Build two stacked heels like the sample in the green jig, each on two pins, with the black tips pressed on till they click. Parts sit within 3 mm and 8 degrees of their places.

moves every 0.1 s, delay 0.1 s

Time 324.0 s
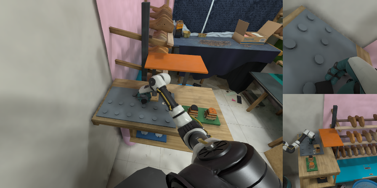C544 R505644385500600501404500527040t515519625i524574626m506574625r490540563l479540556e554614308 E469544

R498497485500473500500
R498498486499474500500
R498498488499478500500
R498498491499484500500
R499498495500492500500
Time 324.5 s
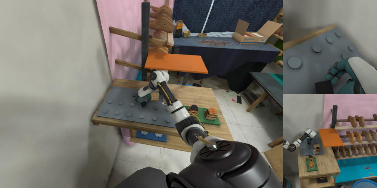C544 R504643379500600500401500486040t515519625i524574626m506574625r490540563l479540556e551612312 E469544

R499498497500497500500
hold
hold
hold
R500502499
R500505499
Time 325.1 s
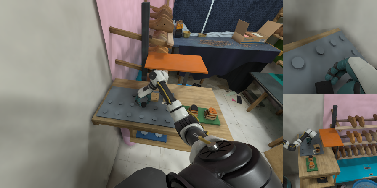C544 R504644379500600500401500484040t515519625i524574626m506574625r490540563l479540556e551612312 E469544

R500507498
R500507498
Rt500501500i500499500m500499500
Rt500499500i500501500m500501500
R499498499t500497500i500503500m500504500
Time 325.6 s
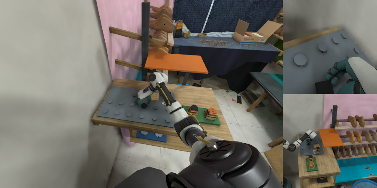C544 R505647379500600500401500484041t515519625i524575626m506574626r490540563l479540556e550613312 E469544

Rt500495500i500506500m500506500
Rt500495500m500505500r500500502l500500501
Rl500500502
Rr500500502
Rr500500502
Rl500499501
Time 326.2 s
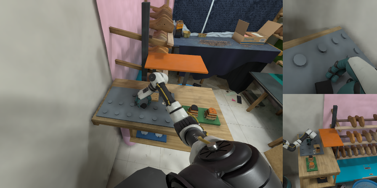C544 R504647379500600500401500484052t515513625i524581626m506580626r490540566l478539559e550613312 E469544

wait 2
R500488498i499500500
R500480498500502500500t500499500i499501500m500502500
R500480499500511500500
R500488498500521500500
R500493498500529500500
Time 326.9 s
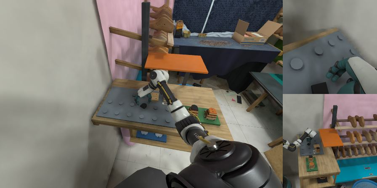C544 R505641379500600500400500494054t515512625i523581626m506582626r490540566l478539559e555613310 E469544

R499496498500533500500
R499496499500534500500
R499496499501534500500
R499496499501534500500
R499497498500534500500
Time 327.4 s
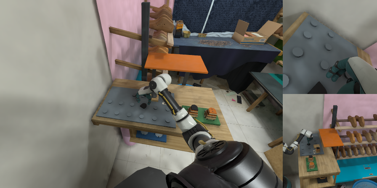C544 R505639379500600500413500549054t515512625i523581626m506582626r490540566l478539559e559619301 E469544

R499497498500534500500
R499497498500534500500
R499497499500534500500
R499497499500534499500
R499497499500534499500
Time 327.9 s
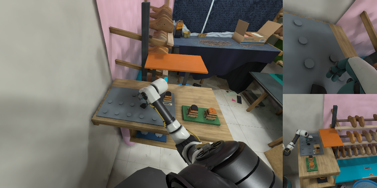C544 R505639379499600500455500589054t515512625i523581626m506582626r490540566l478539559e546626293 E469544

R499497499500534499500
R499497499500534499500
R499497499499534499500
R499497499499534499500
R499497499500533499500
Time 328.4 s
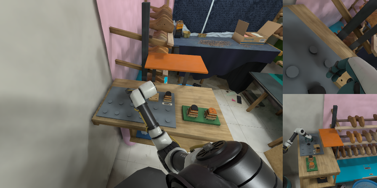C544 R505637379499600500514500599054t515512625i523581626m506582626r490540566l478539559e526628290 E469544

R499497498500533499500
R499496498500531499500
R499497499500525499500
R499498499500518500500
R499498499499510500500
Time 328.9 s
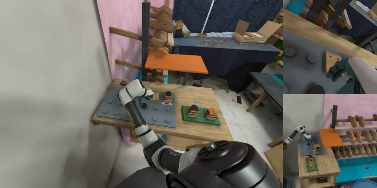C544 R505637379500600501561499579054t515512625i523581626m506582626r490540566l478539559e514625292 E469544

hold
hold
R500499498
hold
hold
R500506499
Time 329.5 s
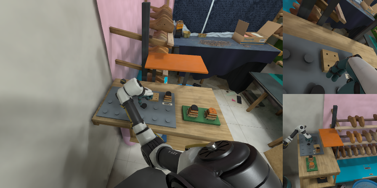C544 R505637379500600500565500576054t515512625i523581626m506582626r490540566l478539559e514624293 E469544

R500514499501499500500
R500519499
R500518499
R500516499
R500513498
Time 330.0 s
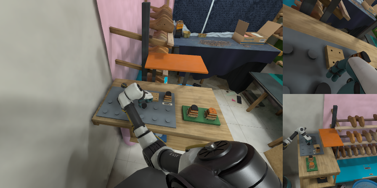C544 R505646379500600500564500576054t515512625i523581626m506582626r490540566l478539559e516626290 E469544

R500507498
hold
hold
R499498499t500506500i500494500m500494500
Rt500512500i500488500m500488500
Rt500512500i500488500m500488500
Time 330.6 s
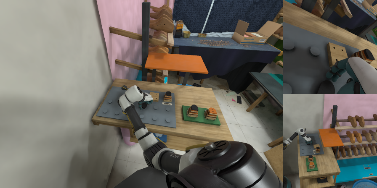C544 R505648379500600500564500576048t515515625i523578626m506578626r490540566l478539559e516627289 E469544

Rt500503499i500498499m500498499
Rt501506499i500498499m500499499r500500498l501500499
Rt501511497i500496498m500497498r500500497l501500497
Rt501511498i499494499m500495499
Rt501511498i499493499m500494499r500500497l501500497
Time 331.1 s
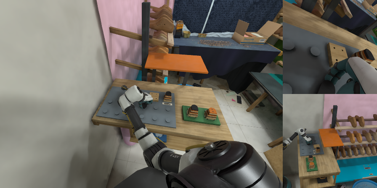C544 R505648379500600500564500576036t515522624i524573625m506573625r490540564l479539557e516627289 E469544

Rr500500497
Rr500500497l500500498
Rr500500497l500500498
hold
R500493499r500501497l500501498
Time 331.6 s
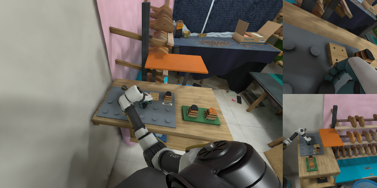C544 R505648379500600500564500576036t515521624i524572625m506572625r491540559l479539554e516627289 E469544

R500484499
R500471499
R499460499t500511498r499501499l500501499
R499455499
R499455499
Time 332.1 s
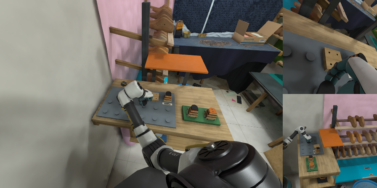C544 R505636379500600501564500576036t515521624i524572625m506572625r490541557l479541552e513624294 E469544

R500462498r500502499l500501499
R500470499
R500481498
hold
hold
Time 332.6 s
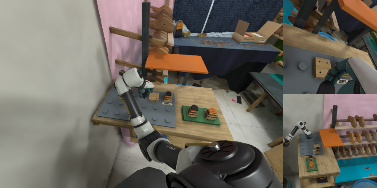C544 R505621379500600500564500576036t515521624i524572625m506573625r490543556l478542551e511620299 E469544

hold
hold
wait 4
B500500497
B500500487
B500500473
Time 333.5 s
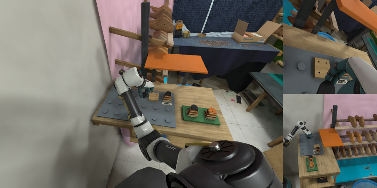C544 R505621379500600500564500576036t515521624i524572625m506573625r490543556l478542551e511620299 E469544

B500500458
B500500446
B500500436
B500500429
B500500424
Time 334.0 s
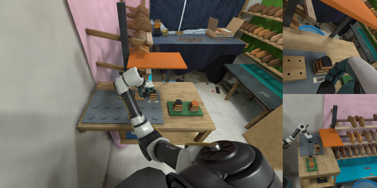C544 R505621379500600500564500576036t515521624i524572625m506573625r490543556l478542551e511620299 E469544

B500500422
B500500425
B500500431
B500500438
B500500449
